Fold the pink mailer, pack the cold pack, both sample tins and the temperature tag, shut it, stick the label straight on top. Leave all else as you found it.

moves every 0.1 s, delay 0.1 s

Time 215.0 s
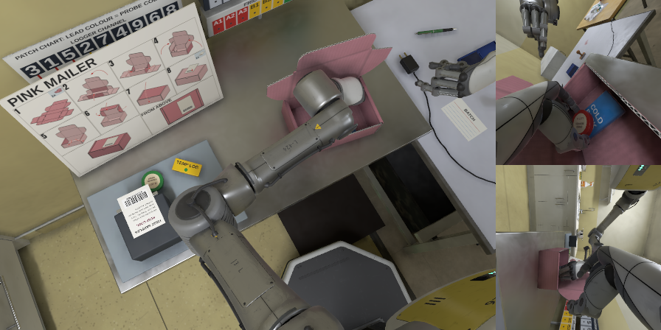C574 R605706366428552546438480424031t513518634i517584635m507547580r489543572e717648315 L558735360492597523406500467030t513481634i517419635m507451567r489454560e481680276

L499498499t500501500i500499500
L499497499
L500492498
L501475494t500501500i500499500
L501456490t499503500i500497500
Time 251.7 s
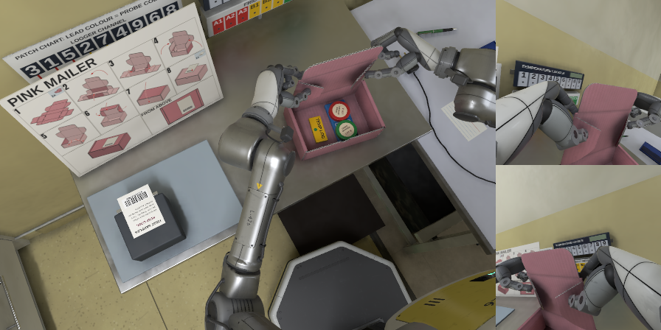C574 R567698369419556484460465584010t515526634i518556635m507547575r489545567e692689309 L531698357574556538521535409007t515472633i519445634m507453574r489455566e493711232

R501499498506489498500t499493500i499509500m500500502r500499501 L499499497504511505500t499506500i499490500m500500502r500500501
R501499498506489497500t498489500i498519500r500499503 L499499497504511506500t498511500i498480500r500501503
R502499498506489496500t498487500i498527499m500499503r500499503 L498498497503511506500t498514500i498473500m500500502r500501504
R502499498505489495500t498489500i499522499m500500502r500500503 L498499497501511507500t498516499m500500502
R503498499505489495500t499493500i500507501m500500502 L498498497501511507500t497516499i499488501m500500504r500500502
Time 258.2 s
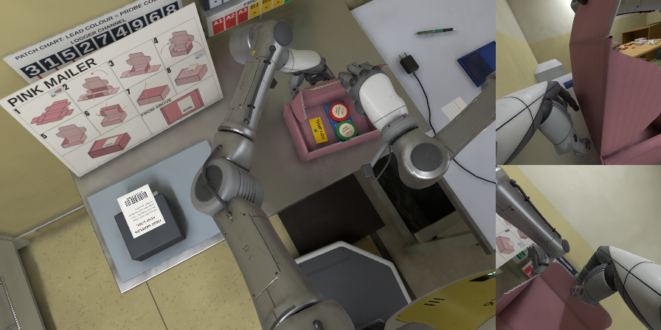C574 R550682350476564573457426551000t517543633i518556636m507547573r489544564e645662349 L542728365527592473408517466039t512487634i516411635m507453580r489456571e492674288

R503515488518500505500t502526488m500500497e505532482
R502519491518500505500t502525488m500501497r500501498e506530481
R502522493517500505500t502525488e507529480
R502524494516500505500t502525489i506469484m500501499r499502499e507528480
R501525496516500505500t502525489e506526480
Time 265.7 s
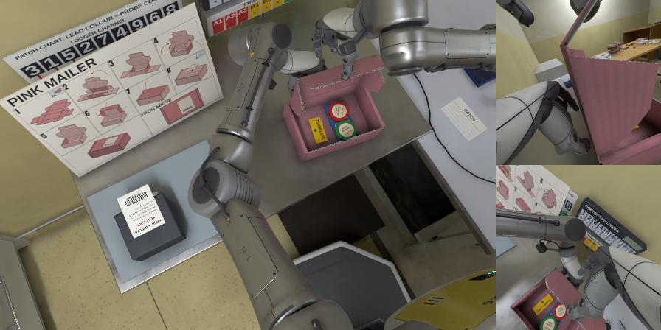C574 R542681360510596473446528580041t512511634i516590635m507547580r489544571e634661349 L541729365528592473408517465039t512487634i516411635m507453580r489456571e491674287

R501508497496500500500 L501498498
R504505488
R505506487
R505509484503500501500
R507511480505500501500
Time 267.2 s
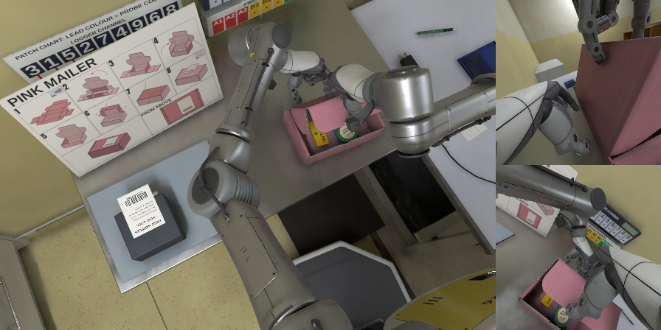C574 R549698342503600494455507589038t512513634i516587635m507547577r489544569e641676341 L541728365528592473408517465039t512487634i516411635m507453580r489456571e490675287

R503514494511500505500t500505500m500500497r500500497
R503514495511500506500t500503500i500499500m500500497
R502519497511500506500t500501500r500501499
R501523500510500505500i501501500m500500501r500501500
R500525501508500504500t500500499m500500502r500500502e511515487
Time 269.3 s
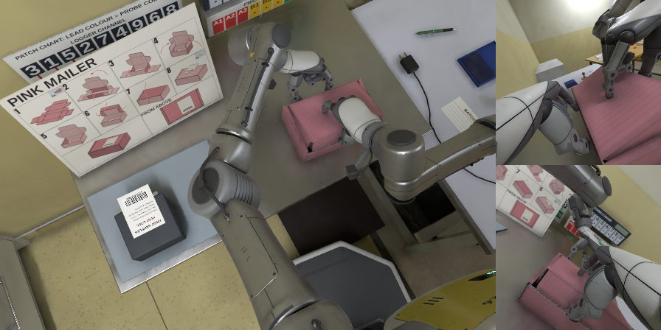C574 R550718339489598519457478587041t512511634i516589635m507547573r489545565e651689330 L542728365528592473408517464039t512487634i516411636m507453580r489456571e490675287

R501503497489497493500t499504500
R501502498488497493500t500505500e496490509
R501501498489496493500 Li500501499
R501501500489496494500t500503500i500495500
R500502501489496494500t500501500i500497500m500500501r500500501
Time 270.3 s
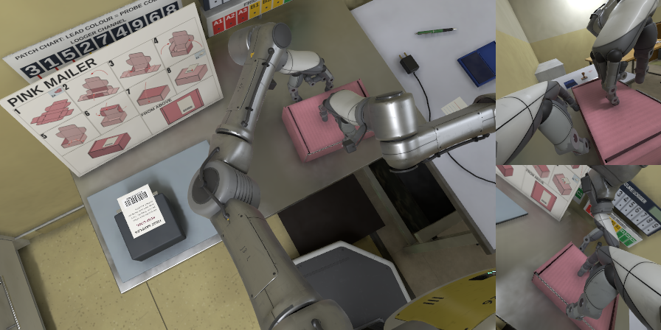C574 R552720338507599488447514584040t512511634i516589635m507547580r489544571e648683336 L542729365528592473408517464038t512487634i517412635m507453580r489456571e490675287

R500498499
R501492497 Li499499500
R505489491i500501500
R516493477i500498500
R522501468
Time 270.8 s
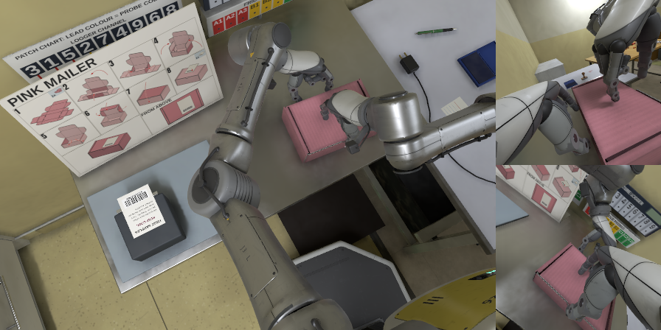C574 R553717336507599488447514584043t512511634i516593635m507547580r489544571e648682336 L541729365528592473408517465039t512487634i516411635m507453580r489456571e490675287

R517509476i500498500
R506512489
R500508498
R499503500 Li501500500
R500501499
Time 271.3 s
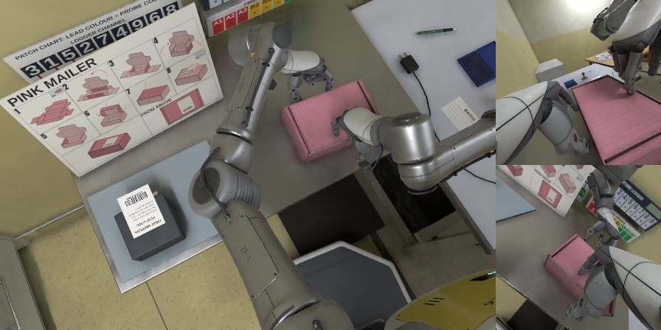C574 R558721328507599488447513584042t512511634i516590635m507547580r489544571e653687332 L542728365528592473408517464039t512487634i516411635m507453580r489456571e490675287

hold
hold
hold
R501484502499499500500t500499499i500498500e498489510 L495477498t500499500i500503500
R501469505499496500500t500502500i500494500 L489455497t501496500i500506500
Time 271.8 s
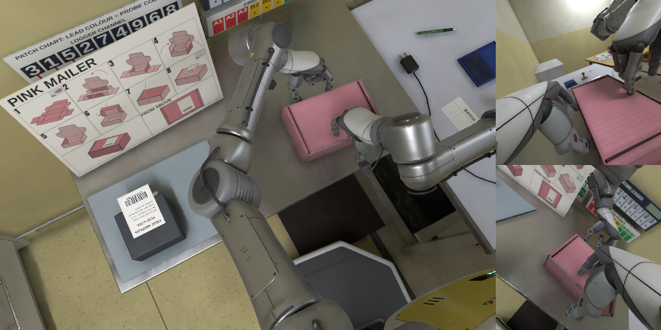C574 R559720328507599488447513584042t512511634i516590635m507547580r489544571e653687332 L542728365528592473408517464039t512487634i517411635m507453580r489456571e490675287

R501469512498490501500t501506500i500490500 L481446493499498502500t501493500i500509500
R501483517497484502500t501509500i500489500 L474452487497495503500t502491500i500510500
R502492521496482504500t501509500i500489500 L465466481494491506500t501492500
R503495522496481504500t501507500i500489500 L458481477492488508500t501493500i500504500
R503496523497482504500t501507500i500495500 L454492474491487510500t500503500i500501500
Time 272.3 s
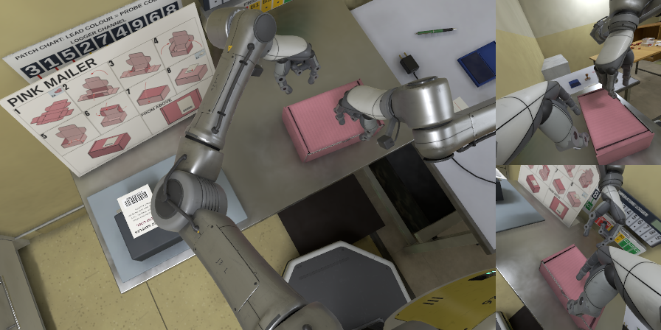C574 R559710336506599485429515569026t513520634i516576636m507547580r489544571e659677339 L528706359524593471411509455023t514477634i517423635m507453580r489456571e476669282

R503497523497482504500t501509500i500496500 L453496473491486510500t500496499i501509498m500500499r500500499e468488474
R503497522497482504500t500503500 L454498472491486510500t500501500i500501500m499500500r500500501
R503496522496482504500t500506499i501490498m500500499 L455497473491486510500t500497501i499501501
R503497522496482504500t500501500i500499500m499500500 L455498473490486511500t500497501i499498501m500500501
R503497523497482505500t501504500 L454497474490487511500t501491498i501509498m500500499r500500499
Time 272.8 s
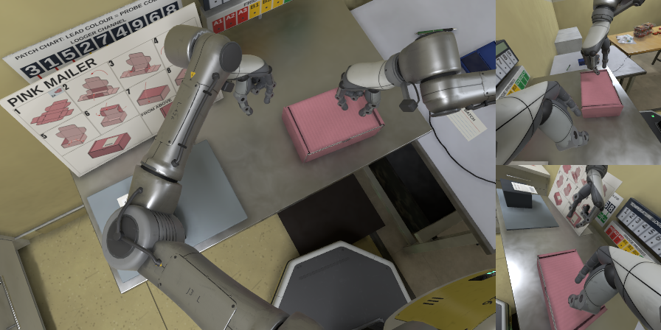C574 R560709348507598481410514541012t515528634i517566635m507547580r489544571e668666342 L504705345516591462426485435020t514475634i517426636m506453580r489456572e459664266

R503497523497482505500t500506499i500496499m500500499 L454498474491487511500t500499500i500501500m500500501r500501500
R503496523496482504500t501515496i502486495m500500496r500500497 L454498473491486511500t500501500
R502497523496482504500t500500501i500502500m501500500r500500501 L455498473491486511500m500500501
R502497523497482504500i499508502m500500502 L454498474491486511500
R503497522497482504500t499493502m500500502 L455498474491487510500
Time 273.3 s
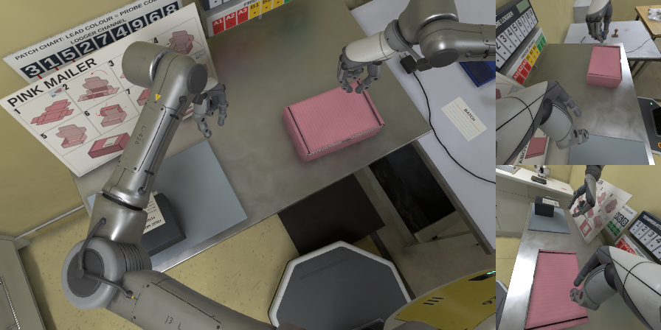C574 R561708360506597477401508509003t516536633i517563634m507547579r489544570e669656347 L480704332510586450449461423016t515473634i517427636m506453580r489457572e448656253

R503496522497482503500 L454498474491487511500
R502496522497482503500 L454498473491486511500
R502497521497482503500 L455498473491486511500
R503497521497482503500 L455498474492487511500
R503497520497483503500 L455499474492487511500
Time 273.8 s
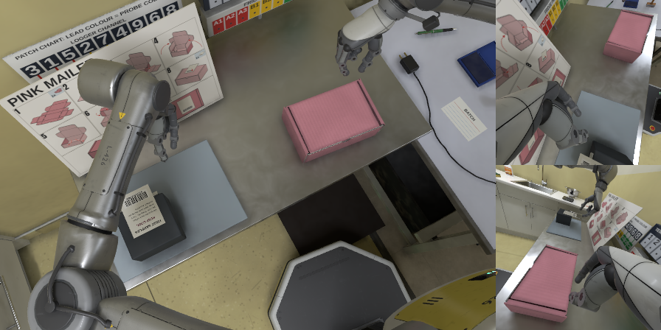C574 R562707371508596474403502477010t515532634i517569635m507547580r489544572e660653350 L455703318508579439478442421016t515473634i517427636m507453580r489457572e442649242

R502497512498489502500 L456504476491486511500
R501498504 L462512478491487511500
L477525486493490509500
L491535493495493507500
R502500499500500500500 L500527498
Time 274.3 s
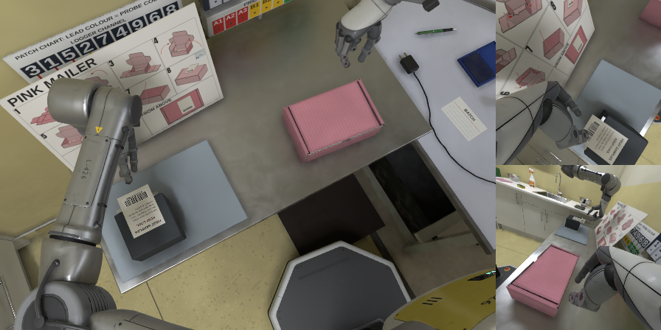C574 R562706376509596472407499464010t515532634i517569635m507547580r489544572e652652352 L437710307510572431505430429016t515473634i517427636m507453580r489457572e440646236

L502510500499499502500
hold
hold
hold
hold
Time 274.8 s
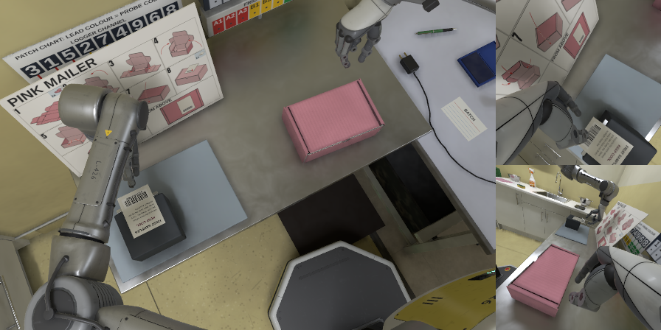C574 R562706376509596472407499464010t515532634i517569635m507547580r489544572e652652352 L437715307510570430509429430016t515473634i517427636m507453580r489457572e441650238

hold
hold
R502499500 L502499500
R503499500 L503499500
R503499499
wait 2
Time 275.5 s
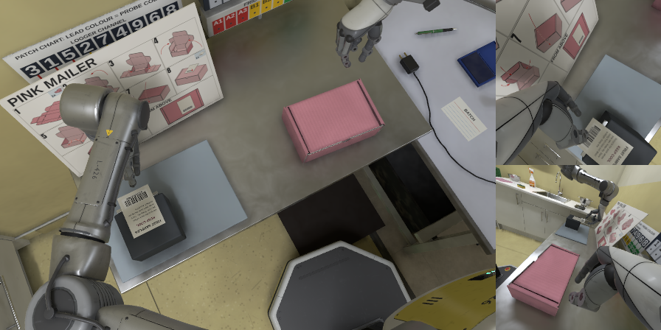C574 R563706376509596472407499464010t515532634i517569635m507547580r489544572e652652352 L437715308510571430508429430016t515473634i517427636m507453580r489457572e441650238

hold
L502504492
L504510484e498501489
L504513479
L503512480
L503508487
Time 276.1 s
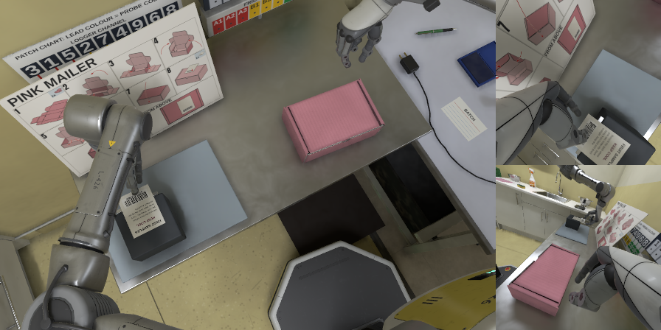C574 R563706376509596472407499464010t515532634i517569635m507547580r489544572e652652352 L438719303510571430508429430016t515473634i517427636m507453580r489457572e440650233

hold
hold
hold
Lt500499501i499503500
Lt501496501i500506500
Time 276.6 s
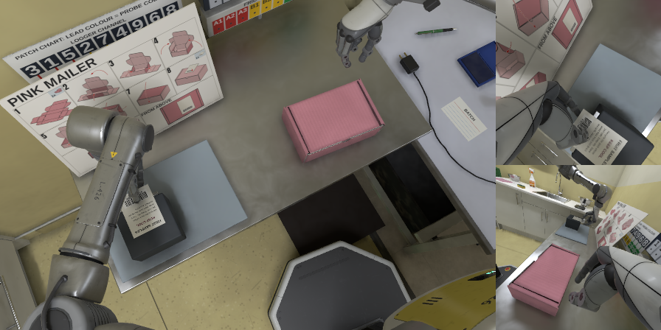C574 R563706376509596472407499464010t515532634i517569635m507547580r489544572e652652352 L438721300510571430508429430016t515473634i517427636m507453580r489457572e440651230

Lt501495500i500506500
Lt501494500i501507500
Lt501494500i501506500
Li501507500
Lt501495500i500506500
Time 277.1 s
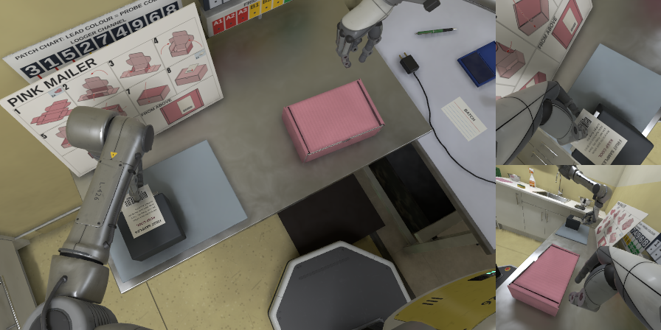C574 R563706376509596472407499464010t515532634i517569635m507547580r489544572e652652352 L438721300510571430508429430005t516466635i517436636m507453580r489457572e440651230

Lt501495500i500507500
Lt501494500
Lt500496498i501505498
Lt501491496i502509496m500500497r500499498
Lt501485494i502513494r500500497
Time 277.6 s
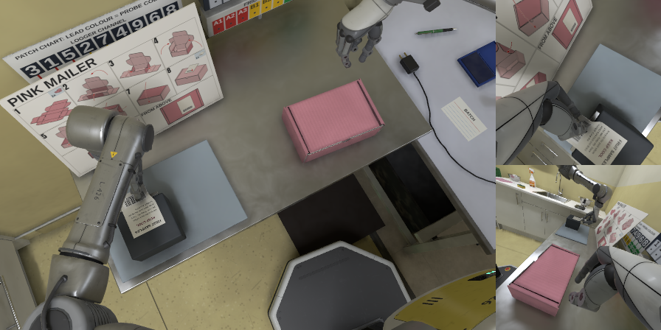C574 R563706376509596472407499464010t515532634i517569635m507547580r489544572e652652352 L438721300510571430508429430000t516462635i518443636m507453580r489457572e440651231

L501499499t502484494m500500496r500500497
L500494500t502482494i502512495m500500497r500500497
L500490501t502483494m500500497r500500497
L500487503t501483494m500500497r500500497
L500484503t501486495m500500497r500500497
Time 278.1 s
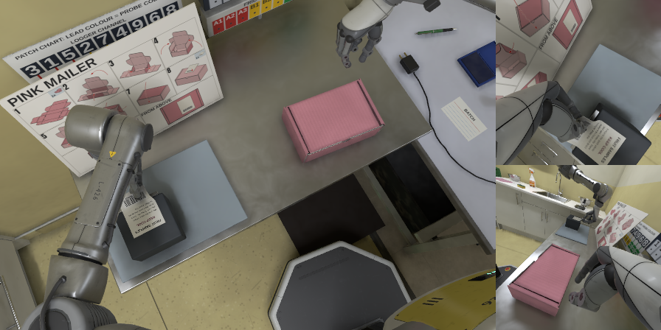C574 R563706376509596472407499464010t515532634i517569635m507547580r489544572e652652352 L438719300510570430508429430000t517458633i518446634m507453575r489457567e439650230

L501472501t500491497i501507497m500500497r500499497
L503460500501502500500t500496499i501503499m500500497r500499497
L511459502502507500500t500495498m500500497
L519467503501513500500t500493498i501506498m500499497r500499498
L524479506502518500500t501491497i501508497
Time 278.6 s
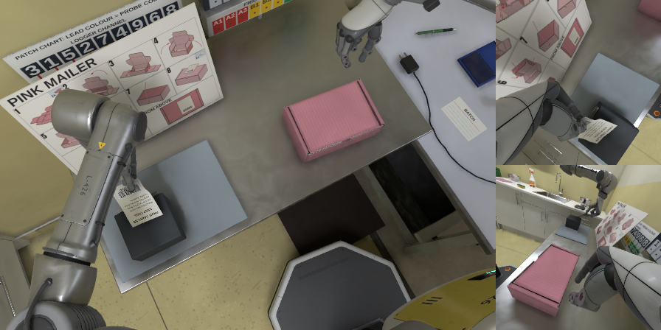C574 R563706376509596472407499464010t515532634i517569635m507547580r489544572e652652352 L439705301507572431506430428000t517458633i519446634m507453570r489456562e438643230

L526489507502519500500t501489496i501509496m500499498r500499499
L527496507502519500500t501487496i502511496r499498499
L526497506502519500500t501489496i502509496
L526498505502520500500t500495498i500504499
L526498504502520500500t500496499i500503499
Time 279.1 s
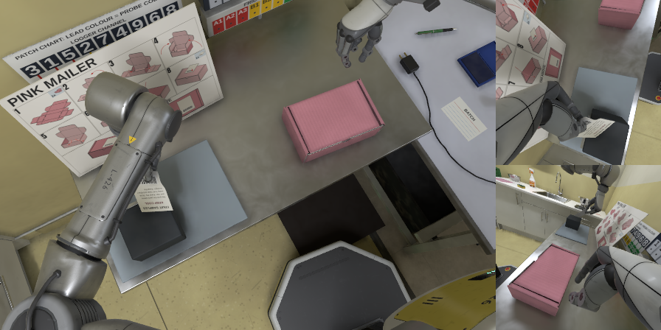C574 R563706376509596472407499464010t515532634i517569635m507547580r489544572e652652352 L451699305483574435482433428000t517458633i519446635m507452568r489453560e438642233

L526498504503520500500t500496499m500500501
L526498505503519500500
L526498505503519500500t500495498r500501501
L526498505502519500500t501494498i501504498
L526498504502520500500
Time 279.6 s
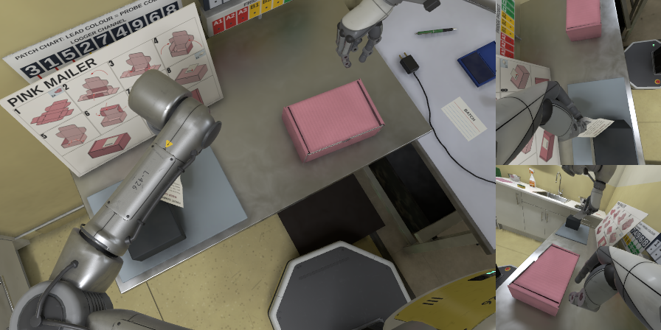C574 R563706376509596472407499464010t515532634i517569635m507547580r489544572e652652352 L463699308462577449458436436000t517458634i518445635m507452568r488453560e439644237

L525498504502520500500
L525498504503519500500
L525499504503519500500
L525499504503519500500
L524498504502519500500
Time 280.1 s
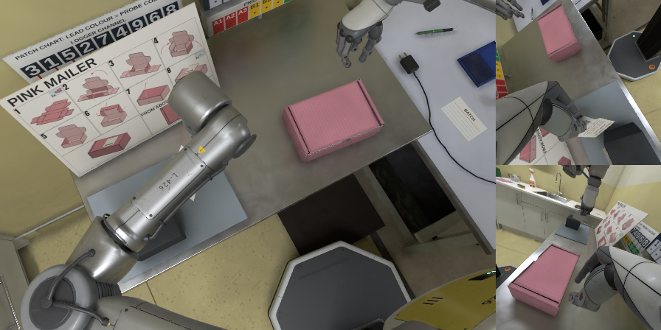C574 R563706376509596472407499464010t515532634i517569635m507547580r489544572e652652352 L475699312447579469438438452000t517458633i519445634m507452569r488454561e441647242

L523498503502520500500
L524498503502520500500
L524498503503519499500
L524499504503519499500
L524499504502520500500
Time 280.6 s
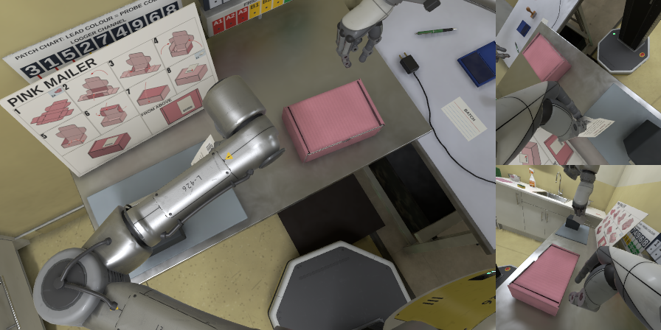C574 R563706376509596472407499464010t515532634i517569635m507547580r489544572e652652352 L486698315440579492424440474000t517458633i519445634m507452569r488454561e443649247

L524499505502520500500
L525499506502520499500i500505499
L525500506502520499500t501494498
L525500507502519499500t501492498i501507498r500499499
L526500508502519499500t501490497i501509497m500500499
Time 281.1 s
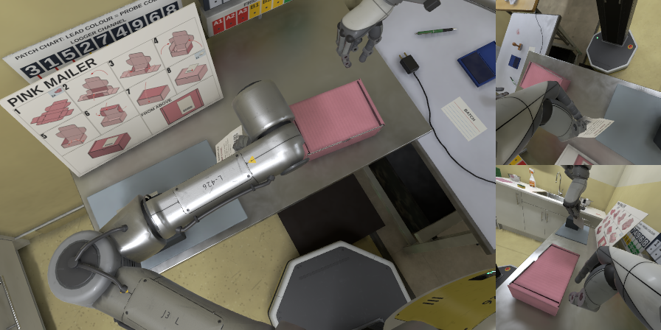C574 R563706376509596472407499464010t515532634i517569635m507547580r489544572e652652352 L499698319442580517419441500000t517458633i518445635m507452569r488454561e446650254

L527501509502520498500t501488496i502511496
L528501511501520498500t501487495i502512495
L529501512500520498500t502485494i503514494
L529501513500519498500t502485494
L529502513501519497500t502485494i502514494
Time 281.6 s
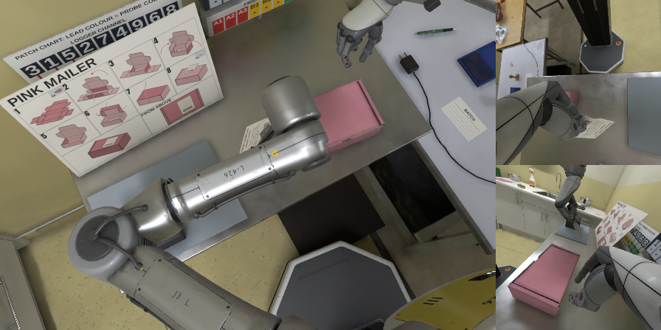C574 R563706376509596472407499464010t515532634i517569635m507547580r489544572e652652352 L513699326454580537423443527000t517457633i519446635m507452568r488453560e452652263

L530502513501520497500t502486495i500515494
L530502513500520497500t502486495
L529502514500520497500
L529502513500520497500
L529502514501520497500
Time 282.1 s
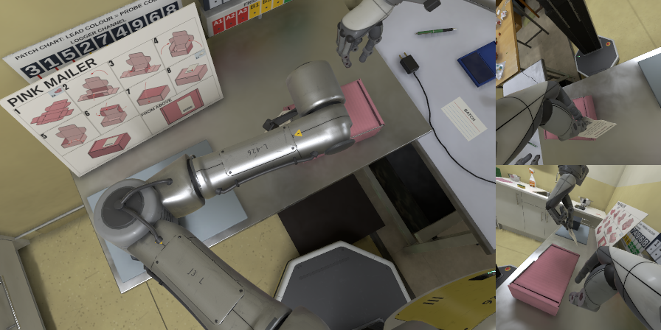C574 R563706376509596472407499464010t515532634i517569635m507547580r489544572e652652352 L529701334473582551434446553000t517457633i519446635m507452568r488453560e459653274

L529502514501520497500
L528502514501520498500
L528502514500519498500
L529502514500519497500t502487495i501511495
L529501515500520497500t502489496i501510496
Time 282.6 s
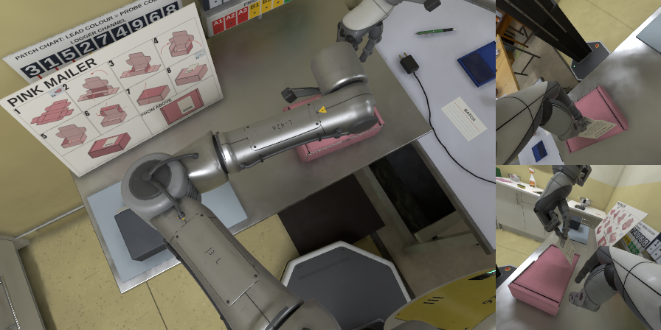C574 R563706376509596472407499464010t515532634i517569635m507547580r489544572e652652352 L545702342496583556455448573000t517457633i519446635m507452568r488453560e469653284

L527502514501519497500t502490497i501508497
L517501508501512498500t502492498i501506498
Lt502494498i501505498
Lt502494498
Lt502494498m500500501
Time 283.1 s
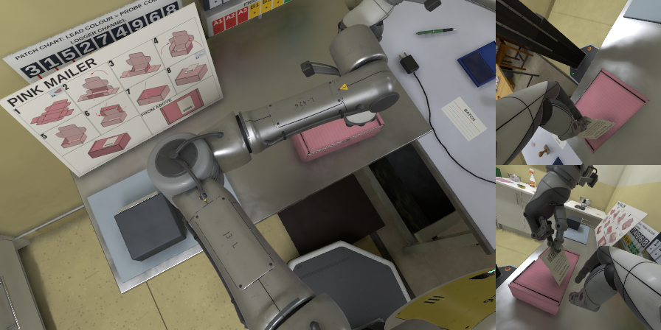C574 R563706376509596472407499464010t515532634i517569635m507547580r489544572e652652352 L556703348513582555472450582000t517457634i518445635m507452568r488453560e476652291

L499499499
hold
L500500499500499500500
L498505498501495498500
R499500497 L497511497502491496500
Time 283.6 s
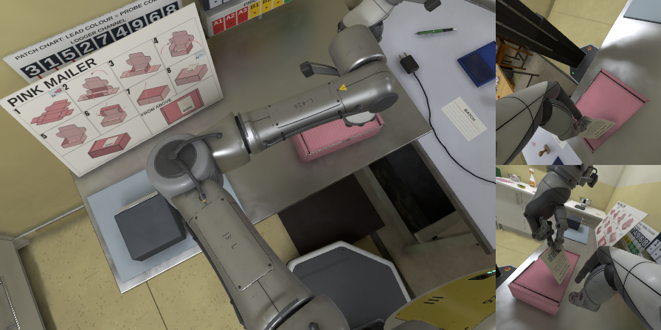C574 R563706376509596472407499464010t515532634i517569635m507547580r489544572e652652352 L556703348513582556472449581000t517457634i519445635m507452569r488453560e476653291

R497503492501500497500 L498513492502493496500
R495507487503499495500e493497502 L502513488
R494508484503499493500 L504513486
R494509483503500493500 L505514487
R494510483503500493500 L504515489
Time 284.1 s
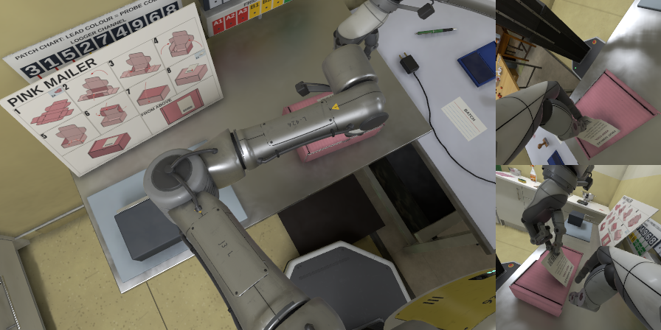C574 R562709372515596475407505463010t515532634i517569635m507547580r489544572e651651352 L556710345512580558463449578000t517457634i519445635m507452569r488453560e474659286

R494510483503499493500 L504516491
R494509484503499493500 L503518492
R494510484503500494500 L502516493
R497513487502500496500 L501510495
R501516491
